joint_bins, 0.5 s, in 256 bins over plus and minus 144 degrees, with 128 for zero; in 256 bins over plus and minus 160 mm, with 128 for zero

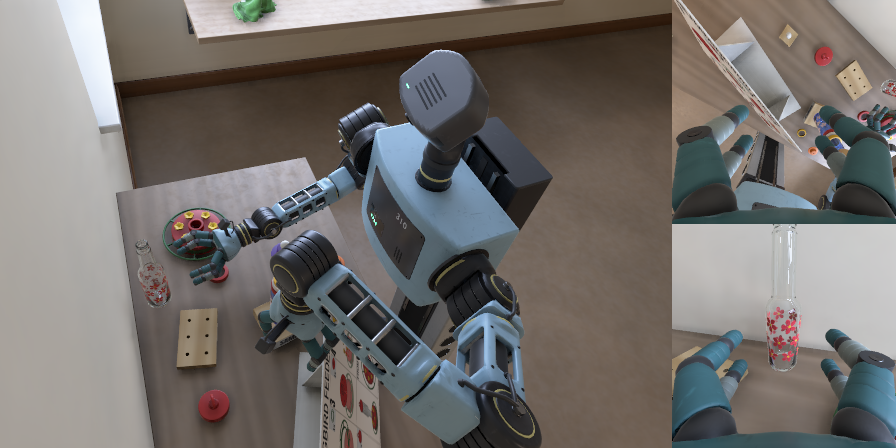R joints -26 22 -3 109 -147 -2 -106, 494 -261 101, 98 16 -12, 16 -99 3, 85, tips 18 -50 131, 19 51 131, -19 51 131, -19 -51 131. L joints 124 50 -94 113 -60 102 7, 380 170 409, 0 0 -100, 52 -86 0, 72, tips 19 44 131, 19 -44 131, -19 -44 131, -19 44 131. Torso joints 695. Base. Camera 539 503 1162, -32 -55 -77, -91 40 10

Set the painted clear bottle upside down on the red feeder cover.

130 127 126 125 135 122 121 194 128 128 128 128 128 128 128 128 128 128 128 128 128 128 128 128 128 128 128 164 128 128 128 128 128 128 128 128 128 128 128 128 128 128 128 128
